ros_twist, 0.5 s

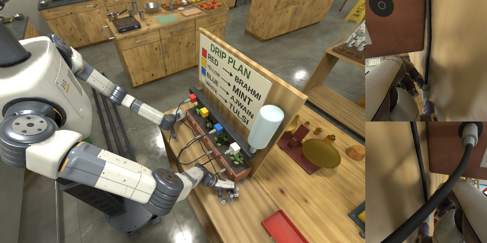R 593 -404 3, 7 -76 -64, 100 9 0, 12, tips 17 28 107, 17 66 108, 7 44 74, -10 40 66, -21 39 60. L 520 213 4, -8 76 -64, -100 -10 0, 12, tips 18 -28 107, 17 -66 108, 7 -43 74, -10 -40 66, -22 -39 60. Base. Camera 342 -554 885, 18 61 -77, 94 -34 -5

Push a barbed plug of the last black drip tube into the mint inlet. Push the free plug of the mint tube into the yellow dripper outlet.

right_twist: {linear: {x: 0.000, y: 0.000, z: -0.002}, angular: {x: 0.00, y: 0.00, z: 0.00}}
right_gripper: {position: 0.002}
right_thumb: {thumb_x: 0.001, thumb_y: 0.007, thumb_z: 0.000}
right_index: {index_x: 0.002, index_y: -0.015, index_z: 0.000}
right_middle: {middle_x: 0.000, middle_y: 0.000, middle_z: 0.000}
right_ring: {ring_x: 0.000, ring_y: 0.000, ring_z: 0.000}
right_little: {little_x: 0.000, little_y: 0.000, little_z: 0.000}
left_twist: {linear: {x: 0.000, y: 0.001, z: -0.002}, angular: {x: 0.00, y: 0.00, z: 0.00}}
left_gripper: {position: 0.002}
left_thumb: {thumb_x: 0.000, thumb_y: -0.005, thumb_z: 0.000}
left_index: {index_x: 0.001, index_y: 0.013, index_z: 0.000}
left_middle: {middle_x: 0.000, middle_y: 0.000, middle_z: 0.000}
left_ring: {ring_x: 0.000, ring_y: 0.000, ring_z: 0.000}
left_little: {little_x: 0.000, little_y: 0.000, little_z: 0.000}
cmd_vel: {linear: {x: 0.000, y: 0.000}, angular: {z: 0.000}}
